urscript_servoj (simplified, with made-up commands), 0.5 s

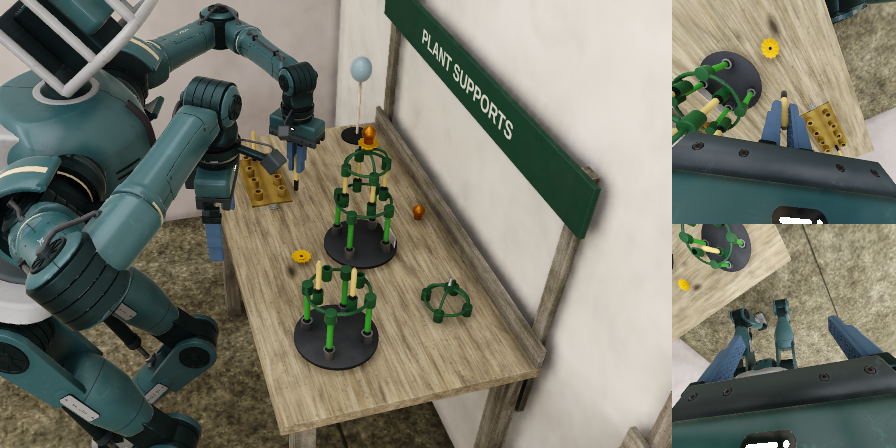R joints 133 55 -95 125 -53 100 -108, 300 -198 1061, 1 0 -100, 0 -100 0, 110. L joints 86 65 -87 120 88 -91 117, 384 271 855, -1 1 -100, -89 46 1, 9. Torso joints 298. Base. Camera 454 -1026 1740, 1 78 -63, 100 1 4
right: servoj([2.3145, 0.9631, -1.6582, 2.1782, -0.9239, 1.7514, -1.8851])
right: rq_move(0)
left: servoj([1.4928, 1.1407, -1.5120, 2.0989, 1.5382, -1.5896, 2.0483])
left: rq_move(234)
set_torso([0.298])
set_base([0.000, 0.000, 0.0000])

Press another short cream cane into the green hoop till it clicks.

right: servoj([2.3097, 0.9668, -1.6610, 2.1851, -0.9294, 1.7455, -1.8844])
left: servoj([1.5245, 0.7103, -1.5003, 1.8359, 1.5504, -1.6275, 2.2147])
left: rq_move(255)
set_torso([0.301])
set_base([0.000, 0.000, 0.0001])
